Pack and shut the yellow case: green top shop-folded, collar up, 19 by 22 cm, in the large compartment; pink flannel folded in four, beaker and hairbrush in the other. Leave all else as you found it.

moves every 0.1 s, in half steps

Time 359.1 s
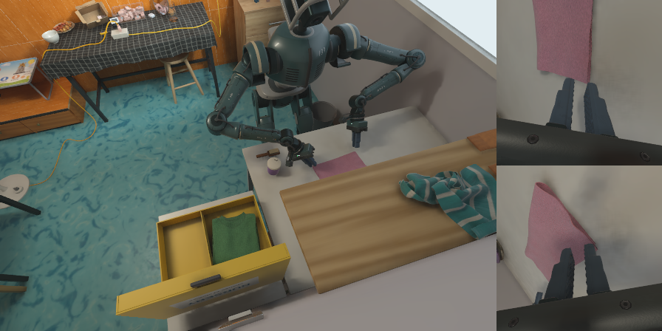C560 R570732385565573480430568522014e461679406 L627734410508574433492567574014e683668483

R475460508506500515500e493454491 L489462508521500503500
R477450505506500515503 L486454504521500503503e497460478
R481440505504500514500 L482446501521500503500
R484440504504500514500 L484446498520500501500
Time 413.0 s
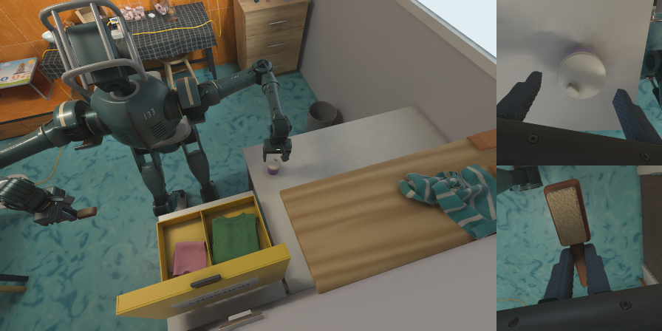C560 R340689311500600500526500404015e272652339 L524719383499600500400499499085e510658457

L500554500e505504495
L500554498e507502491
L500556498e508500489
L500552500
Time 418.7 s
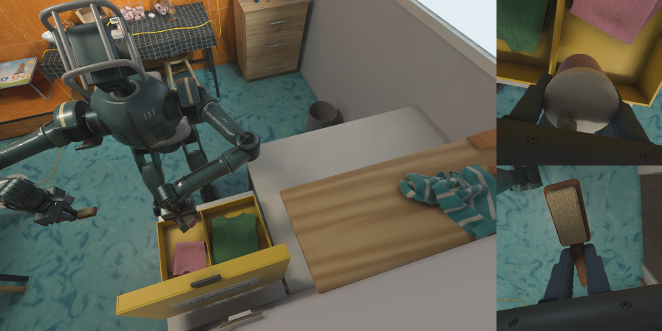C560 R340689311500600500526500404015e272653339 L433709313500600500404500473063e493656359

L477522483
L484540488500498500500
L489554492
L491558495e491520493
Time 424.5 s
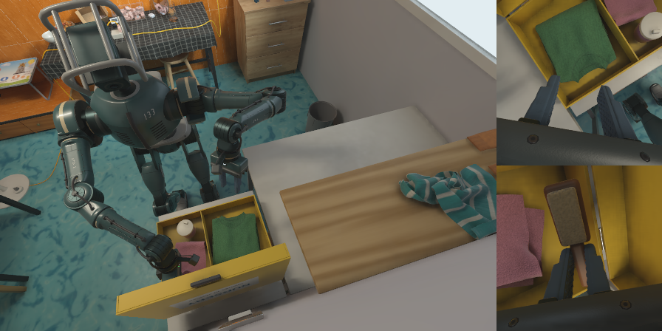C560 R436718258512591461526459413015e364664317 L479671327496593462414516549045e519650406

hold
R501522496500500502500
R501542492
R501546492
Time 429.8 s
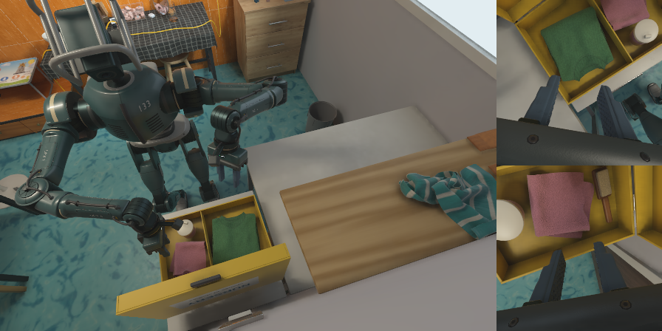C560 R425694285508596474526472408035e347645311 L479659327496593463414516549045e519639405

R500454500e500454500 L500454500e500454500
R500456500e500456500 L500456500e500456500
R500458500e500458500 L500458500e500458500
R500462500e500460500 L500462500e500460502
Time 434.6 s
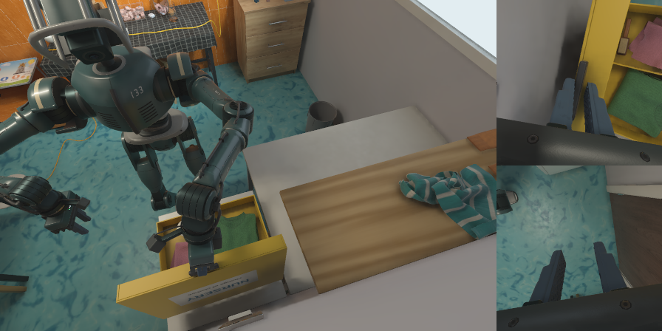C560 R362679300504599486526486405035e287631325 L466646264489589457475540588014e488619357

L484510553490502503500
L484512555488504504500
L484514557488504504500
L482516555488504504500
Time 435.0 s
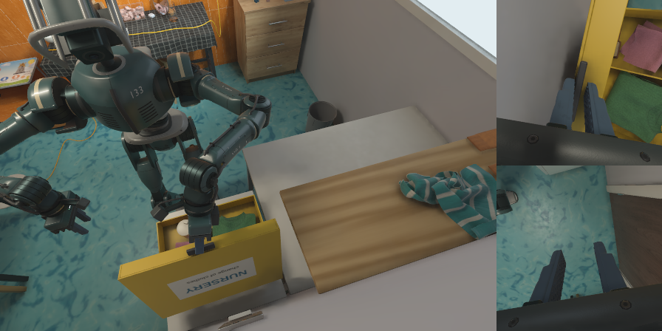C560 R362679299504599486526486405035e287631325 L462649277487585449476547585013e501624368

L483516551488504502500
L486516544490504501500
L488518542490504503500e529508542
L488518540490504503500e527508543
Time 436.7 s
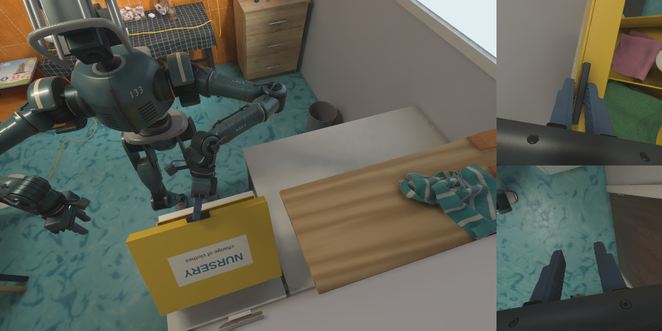C560 R362679299504599486526486405035e287631325 L456660299480569430479566572014e516634393

L492522529486506502500
L491528538484506502500
L489532538482506503500
L489534536482508501500
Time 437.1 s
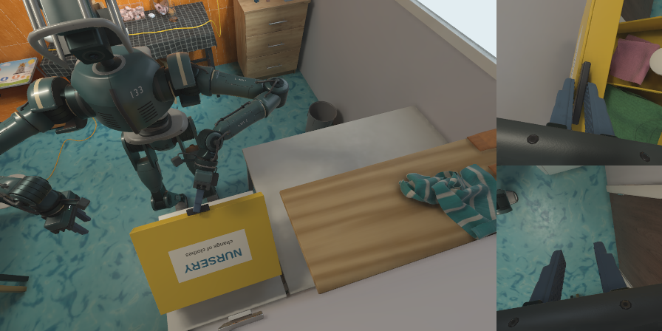C560 R362679299504599486526486405035e287631325 L454666307476559423482575564014e519638403

L489536536480508499500
L489540538478508499500
L489542538478508499500
L491544534480506499500
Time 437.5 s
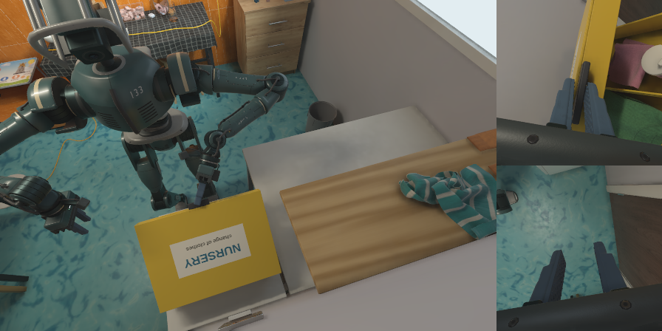C560 R362679299504599486526486405035e287631325 L451675316471546416485585551014e520642414

L491544532480506499500
L492546529477506497500
L492548527477506495500
L494548525479506495500
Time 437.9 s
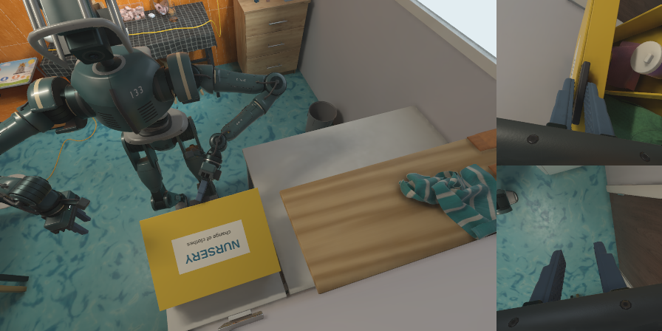C560 R362679299504599486526486405035e287631325 L449686322468533411489592538014e519647422

L494550525479504495500
L493550523479504495500
L495548519479504495500
L496548517479502495500
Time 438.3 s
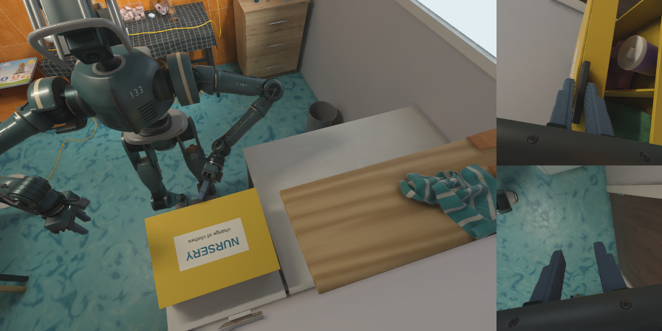C560 R362679299504599486526486405035e287631325 L448697327467520408493597523014e517655425

L496548515481502495500e488536500
L496546513483500494500e489534494
L495540509483500494500
L495534507487500496500
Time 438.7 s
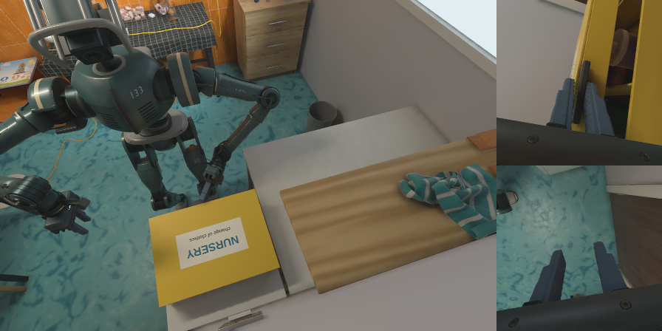C560 R362679299504599486526486405035e287631325 L447707330467509406497599510014e514663425

L497528507491500497500
L499524504491500497500
L500522502491500497500
L500516502493500497500
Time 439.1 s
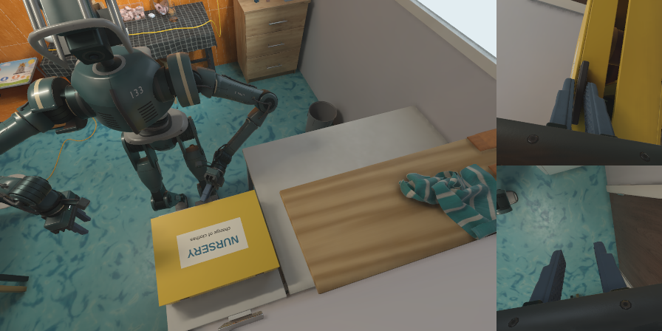C560 R362679299504599486526486405035e287631325 L447712331467503406498600504013e512668424

L498512502494500499500
L498506502
hold
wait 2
L502504500
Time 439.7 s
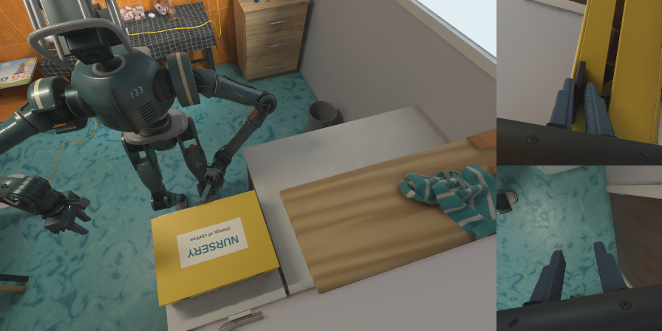C560 R362679299504599486526486405035e287631325 L447713331467501406499600502013e511669424

L502508500500500498500
L500508500
L500508500
L500508500500500500500
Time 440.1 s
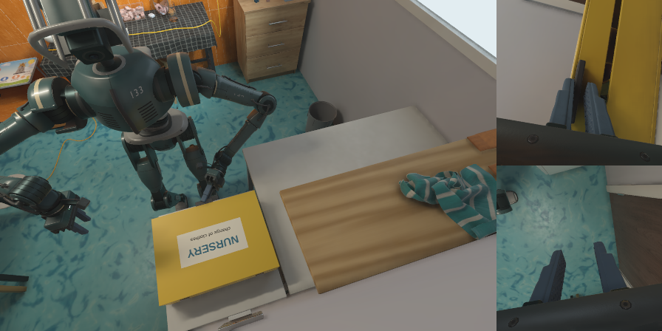C560 R362679300504599486526486405035e287631325 L447715331467501406499600501014e511670423

L500510500
L500512498500500500500
L500512498
L500510498500500500500
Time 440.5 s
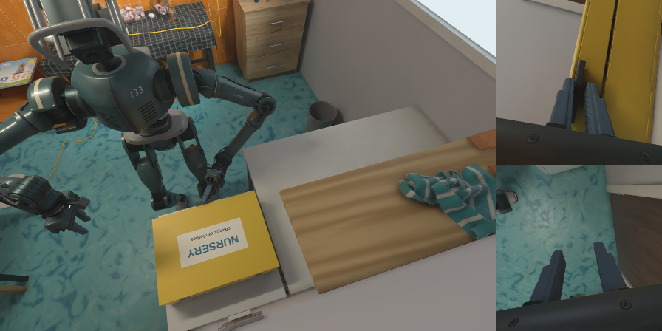C560 R362679300504599486526486405035e287631325 L447716331467500406499600500014e510671423

L500510498
hold
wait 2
L500504500
L500506500
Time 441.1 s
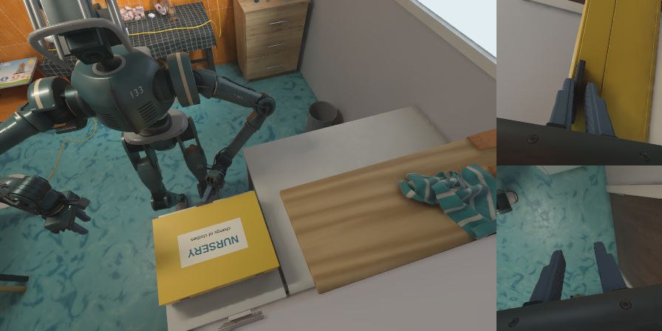C560 R362679300504599486526486405035e287631325 L447717331467499406499600500014e510672423

L500508500
hold
hold
L500504500502500500503
L500500500502500500508
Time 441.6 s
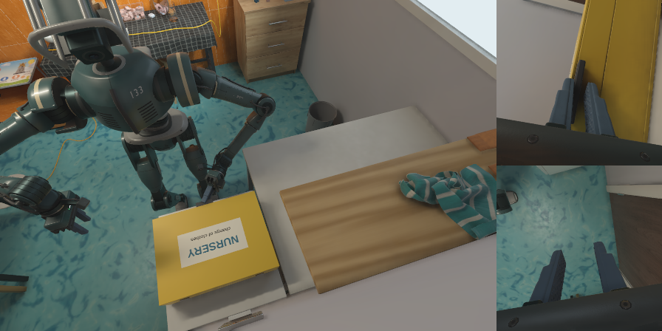C560 R362679300504599486526486405035e287631325 L447717331467500406500600500017e510672423

L500494500
L500490500
L500494500
hold
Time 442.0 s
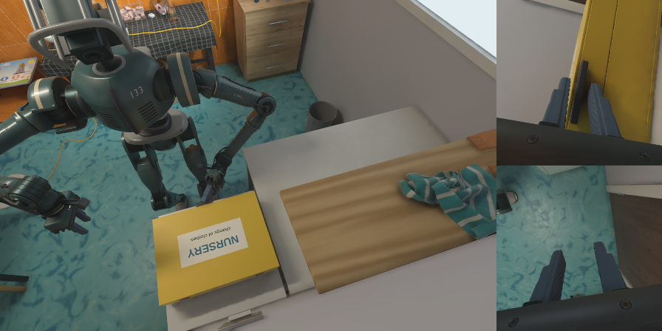C560 R362679299504599486526486405035e287631325 L447716331467500406499600500022e510671423

hold
R500500500500500500503 L504498516
R500500500500500500505 L509498533500500500504
L513500536
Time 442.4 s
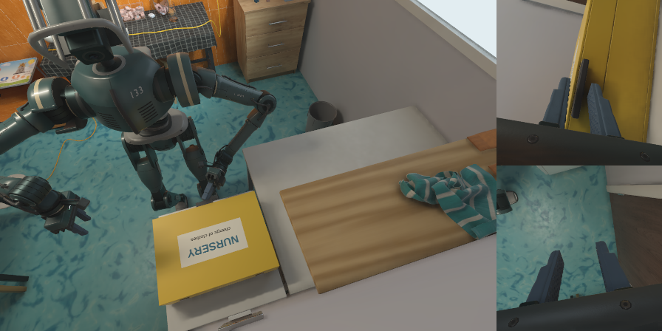C560 R362679299504599486526486405040e287631325 L448716335467500406500600500023e511669425

R500500500500500500510 L517498532500500500514
R496498503 L520492527506502501500
R493494507500500500511 L524482527511504504514
R490490512 L530470526513504506500
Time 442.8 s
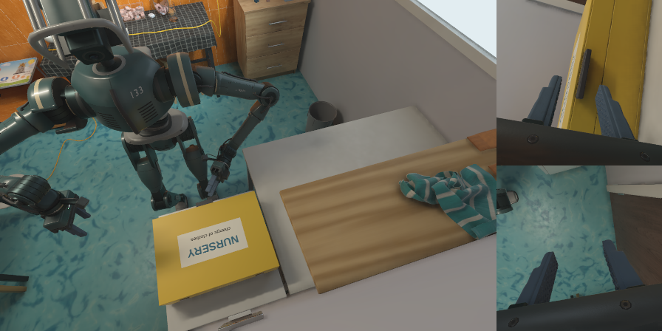C560 R361678300504599486526486405058e286631325 L452714341466504406498600505046e514661429

R488488514500500500511 L534462523515504504514
R488486514 L535456521515504504500
R488486514500500500512 L535452521515504506515
R488488514 L536452523517506508500
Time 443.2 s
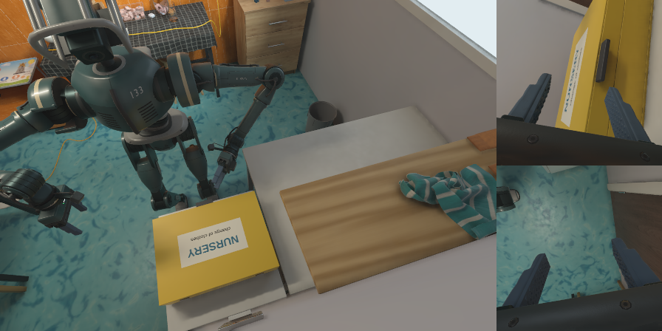C560 R358675303504599486526486405078e283630327 L460704346463513408495599516069e518643435

R488490514500500500512 L536450523519506507518
R488488512 L535446521519506507500
R488488512500500500511 L535442521519506507518
R490488512 L539436520521506507500
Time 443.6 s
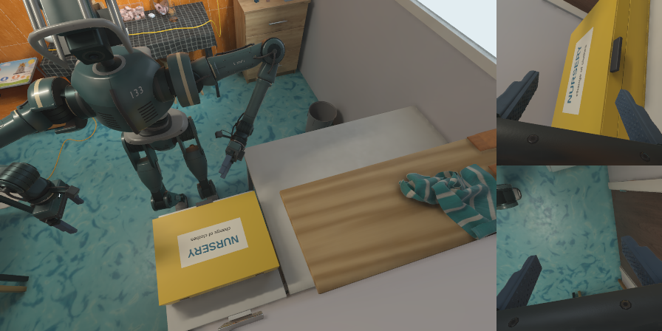C560 R356673306504599486526485405099e280629330 L468692351457525413491594531096e515620441

R492490511 L537438517519506507500
R493494509 L522462511511504506500e477440509
hold
hold
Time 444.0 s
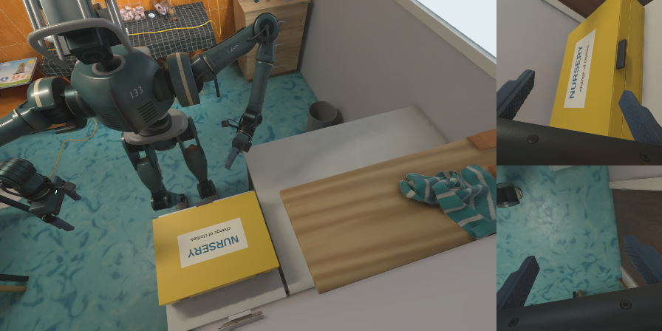C560 R354671308504599486526485405100e279629331 L473684354453531417489591541100e510606444

hold
hold
hold
hold
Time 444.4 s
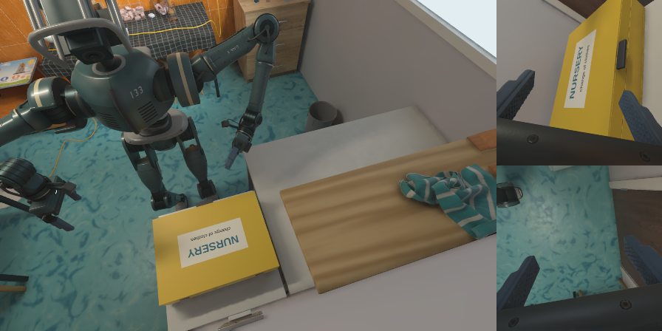C560 R354671308504599486526485405100e279629331 L473684354453531417488591540100e511606444

hold
hold
hold
hold
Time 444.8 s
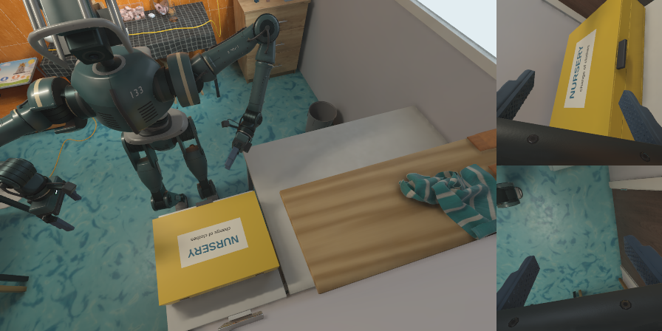C560 R354671308504599486526485405100e279629331 L473684354454531417488591540100e511606444

done
